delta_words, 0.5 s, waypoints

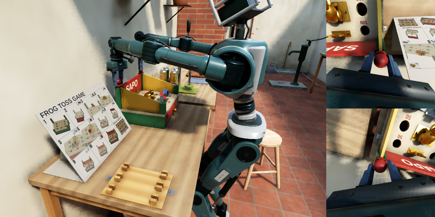R -152 314 1398, -1 100 0, 25 0 -97, 37. L -243 324 1077, -3 100 0, -52 -1 -86, 35. Base. Camera 563, 0 40 91, 100 -1 0

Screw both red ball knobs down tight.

R right 1 down 2 away 1 ccw 1 open 10 L near 1 ccw 1 open 12 B500500500
